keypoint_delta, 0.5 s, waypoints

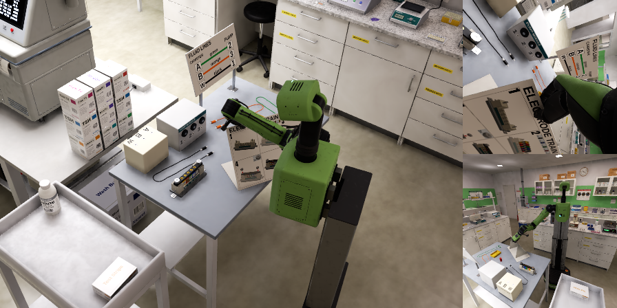R 94 1450 1745, 60 78 17, -52 21 83, 0, tips 15 40 124, 21 53 125, 3 54 127, -13 52 121. Base. Camera 2586, 2 68 73, 100 -3 0

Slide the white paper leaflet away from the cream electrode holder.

R506499507501500499502499499t500508497i500496499m501495497r500499501 B500500500
